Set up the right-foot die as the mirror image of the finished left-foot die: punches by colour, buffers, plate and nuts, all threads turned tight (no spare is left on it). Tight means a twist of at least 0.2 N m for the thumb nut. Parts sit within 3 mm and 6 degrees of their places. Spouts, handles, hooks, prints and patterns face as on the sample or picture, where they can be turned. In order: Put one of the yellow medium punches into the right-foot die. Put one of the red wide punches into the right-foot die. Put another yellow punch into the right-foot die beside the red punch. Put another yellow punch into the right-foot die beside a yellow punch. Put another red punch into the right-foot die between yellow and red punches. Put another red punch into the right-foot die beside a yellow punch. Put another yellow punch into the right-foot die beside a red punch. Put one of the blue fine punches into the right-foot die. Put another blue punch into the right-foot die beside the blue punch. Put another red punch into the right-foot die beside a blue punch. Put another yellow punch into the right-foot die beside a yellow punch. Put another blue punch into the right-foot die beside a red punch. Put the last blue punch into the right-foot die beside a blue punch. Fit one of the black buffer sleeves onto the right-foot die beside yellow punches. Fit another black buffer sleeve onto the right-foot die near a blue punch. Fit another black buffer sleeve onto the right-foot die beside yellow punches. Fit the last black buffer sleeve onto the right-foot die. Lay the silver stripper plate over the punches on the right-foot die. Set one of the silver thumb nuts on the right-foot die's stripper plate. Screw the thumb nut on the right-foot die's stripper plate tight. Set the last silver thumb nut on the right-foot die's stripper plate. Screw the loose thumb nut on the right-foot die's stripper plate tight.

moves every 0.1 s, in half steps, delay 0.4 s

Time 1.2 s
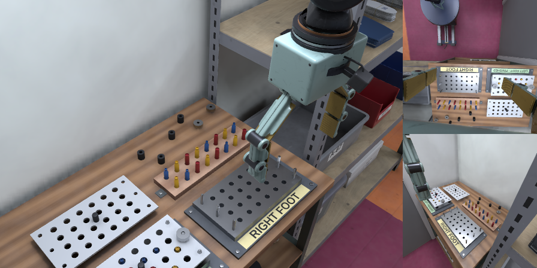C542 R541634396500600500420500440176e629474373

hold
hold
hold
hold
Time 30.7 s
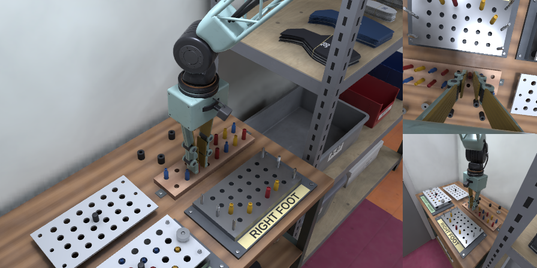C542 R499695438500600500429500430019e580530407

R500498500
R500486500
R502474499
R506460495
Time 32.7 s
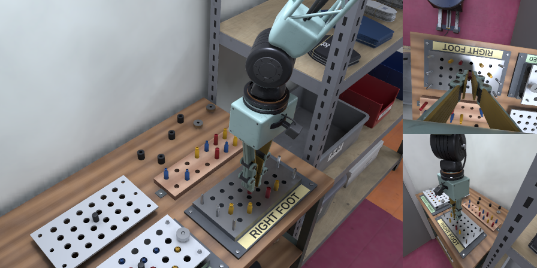C542 R532687416499600501429500430010e594504396

R500506500
R500514500
R500520500
R500522500
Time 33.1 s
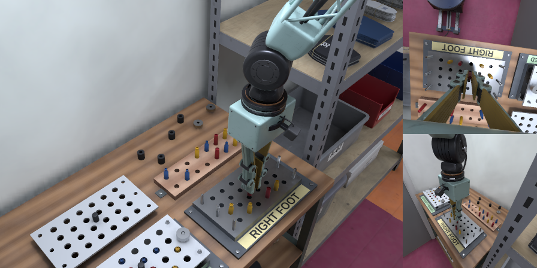C542 R532688416500600500429500430010e593504396

R500520500
R500518500
R500510500
hold
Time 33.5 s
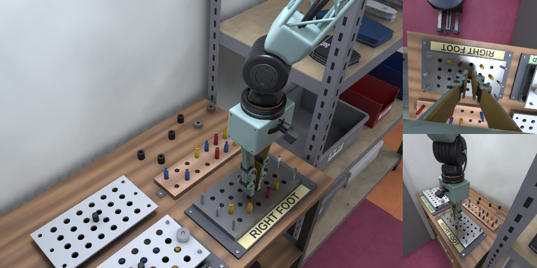C542 R532691416500600500429500430010e592507396

hold
R500502500500500500509
hold
hold
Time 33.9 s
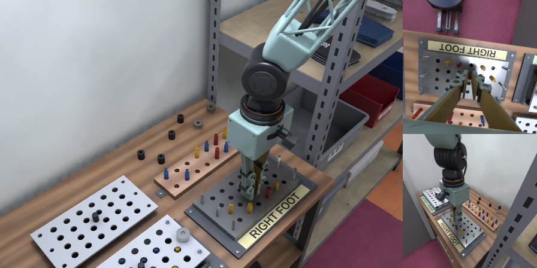C542 R532694416500600500429500430010e590508397

R500500500
R500496500
R500486500
R498474501
R496460508
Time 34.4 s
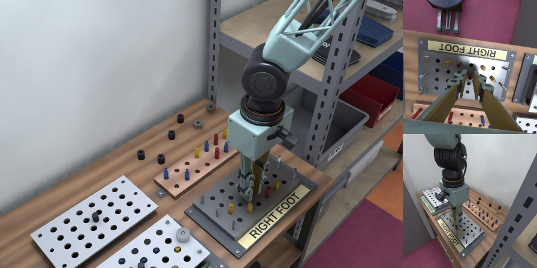C542 R532694416500600500429500430020e590509397

R493456521
R481464548
R471478573
R463494590
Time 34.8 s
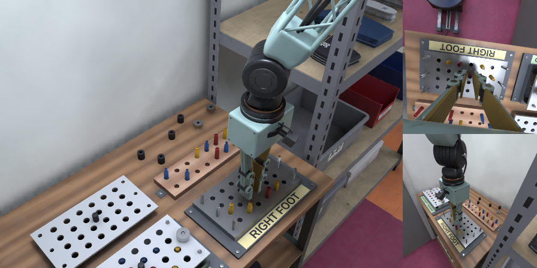C542 R531689417500600500429500430020e593505396

R461500596
R459502598
R461504599
R461504599
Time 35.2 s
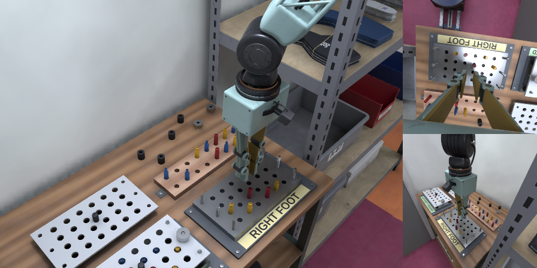C542 R527683428500600500429500430020e594506404

R461506596
R466516583
R474528561
R486538534
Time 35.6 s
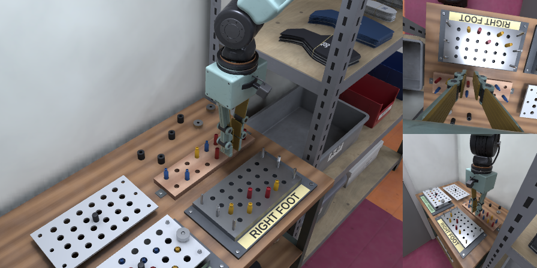C542 R519683449501600499429500430020e592516416

R494540512
R500536500
R500528500
R502516499
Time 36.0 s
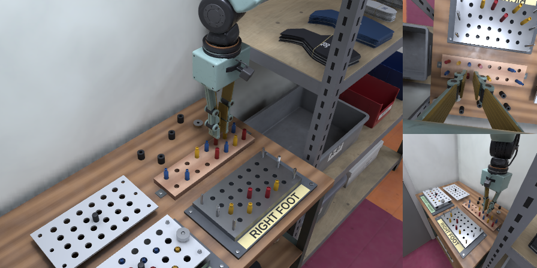C542 R512688465501600499429500430020e590526424

hold
R499500498
hold
hold
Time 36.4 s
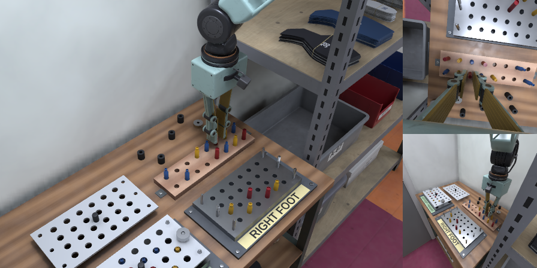C542 R512694465500600500429500430020e588530424

hold
R500500500500500500489
hold
hold
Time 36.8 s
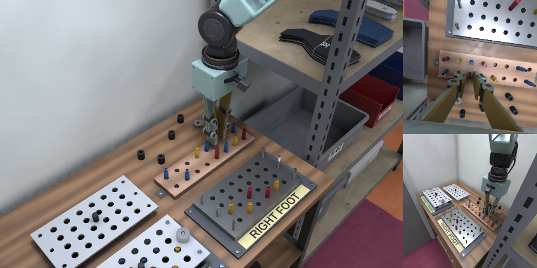C542 R512695465500600500429500430020e588529424

hold
hold
hold
R500492500500500500497
R500480500
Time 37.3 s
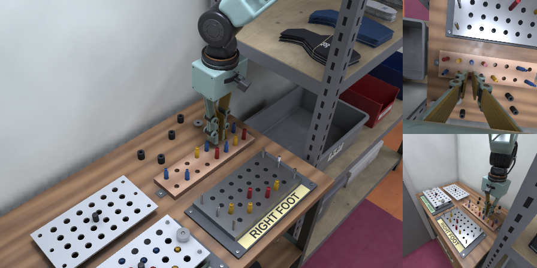C542 R512695465500600500429500430011e588529424

R503460498
R505440496
R513434485
R529446465
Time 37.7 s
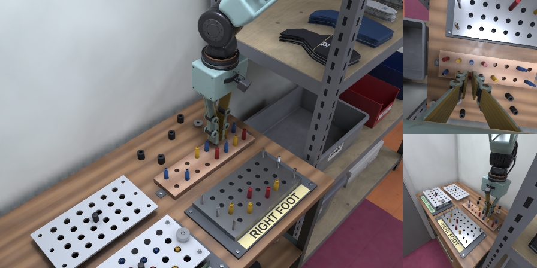C542 R512693465500600500429500430010e589528424

R547468446
R560486430
R568500421
R568506419
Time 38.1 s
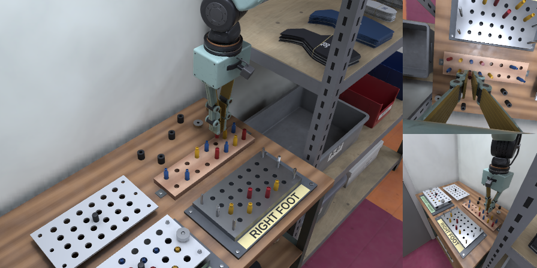C542 R514682463499600500429500430010e594517420

R568504421
R568506421
R563514428
R550524441
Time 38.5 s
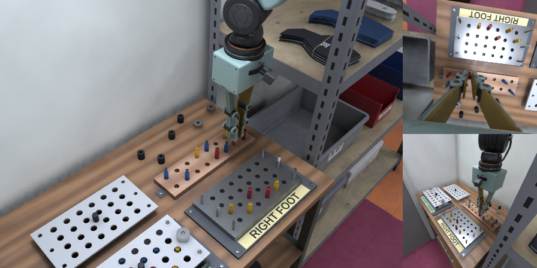C542 R527679447498600501429500430010e599505411

R536534462
R516534482
R504526495
hold
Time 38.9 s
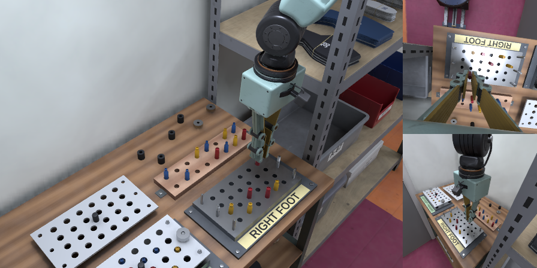C542 R542682430498600501429500430010e602498404

hold
hold
hold
R500508500
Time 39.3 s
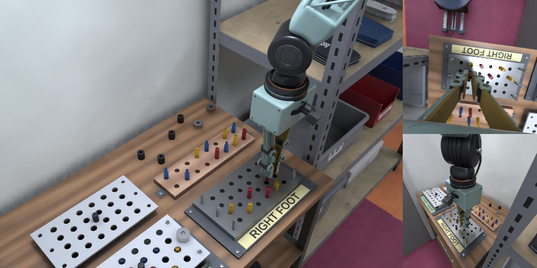C542 R544688428500600500429500430010e599501404

R500516500
R500522500
R500522500
R500520500
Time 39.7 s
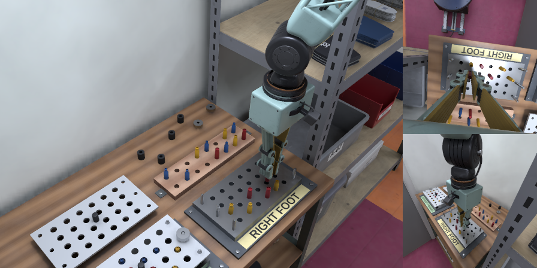C542 R544689428500600500429500430010e599502405

R500518500
R500510500
hold
hold
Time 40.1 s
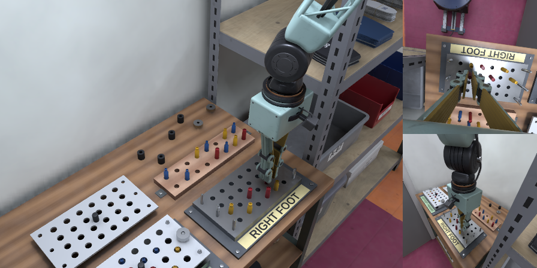C542 R544693428500600500429500430010e597505406

R500500500
hold
hold
hold
R500500500500500500509
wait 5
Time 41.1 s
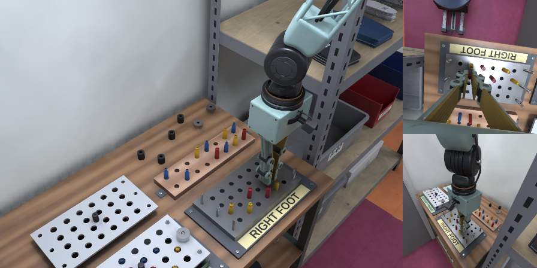C542 R544694428500600500429500430010e596505406

R500496500
R500484500
R500472503
R496460508
R488460524
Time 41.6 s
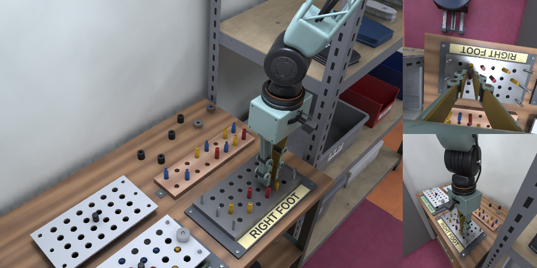C542 R544693428500600500429500430020e596505406

R475468550
R464482574
R459494588
R456500593
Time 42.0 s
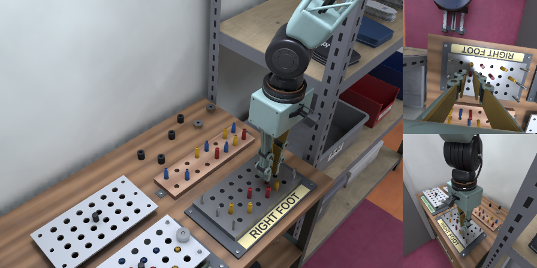C542 R543687429500600500429500430020e600501405

R454504594
R458512586
R467522569
R477532548
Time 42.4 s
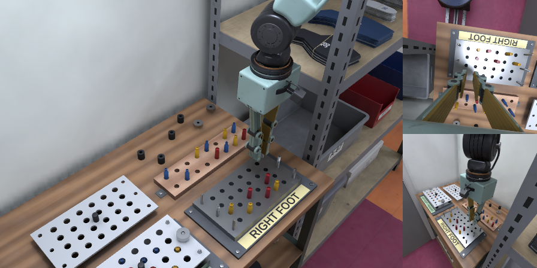C542 R536683445501600499429500430020e600506415

R488538524
R496538508
R499534498
R500524497
